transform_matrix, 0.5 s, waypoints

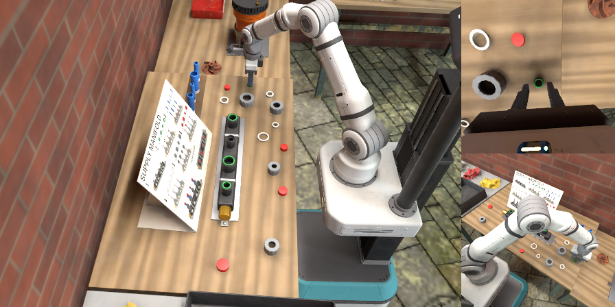R 413 -451 35, 0 0 -100, -5 -100 0, 37. Base. Camera 476 941 1276, 1 -63 -78, -100 -2 1
matrix: 0.999 -0.047 0.001 0.413 -0.047 -0.999 -0.003 -0.451 0.001 0.003 -1.000 0.035; gripper: 0.037
base: 0.000 0.000 0.000

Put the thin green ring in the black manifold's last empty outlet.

matrix: 0.999 -0.048 0.000 0.414 -0.048 -0.999 0.001 -0.452 0.000 -0.001 -1.000 0.016; gripper: 0.036
